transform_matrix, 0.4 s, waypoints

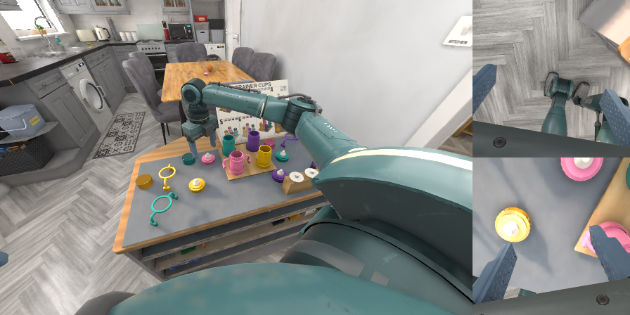R 532 -246 150, 0 0 -100, 22 -98 0, 78. L 419 279 199, -1 1 -100, 11 -99 -1, 110. Base. Head -38 41. Camera 95 -52 513, 59 -47 -66, -62 -78 0
right matrix: 0.976 0.219 -0.003 0.532 0.219 -0.976 0.000 -0.246 -0.003 -0.001 -1.000 0.150; gripper: 0.078
left matrix: 0.994 0.108 -0.006 0.419 0.108 -0.994 0.008 0.279 -0.005 -0.008 -1.000 0.199; gripper: 0.110
base: 0.000 0.000 0.000
head: -0.668 0.718

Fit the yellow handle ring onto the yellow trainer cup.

right matrix: 0.976 -0.217 -0.003 0.608 -0.217 -0.976 0.003 -0.105 -0.004 -0.002 -1.000 0.099
left matrix: 0.994 0.108 -0.006 0.419 0.108 -0.994 0.007 0.278 -0.006 -0.007 -1.000 0.199
head: -0.666 0.718
